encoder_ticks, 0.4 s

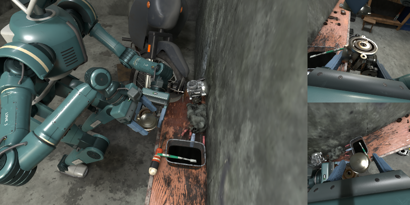R joints 59 65 -42 129 -120 87 65, 475 -273 238, 65 4 -76, -15 -97 -17, 81. L joints 50 -5 -45 72 -102 72 -51, 460 -196 138, -16 -85 -51, -98 19 -1, 83. Torso joints 136. Camera 557 -699 757, -10 70 -71, 99 16 1
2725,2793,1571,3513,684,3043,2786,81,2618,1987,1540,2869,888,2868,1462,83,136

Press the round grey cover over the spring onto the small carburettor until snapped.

2743,2716,1539,3641,649,3156,2963,78,2618,1988,1540,2871,889,2868,1463,73,135
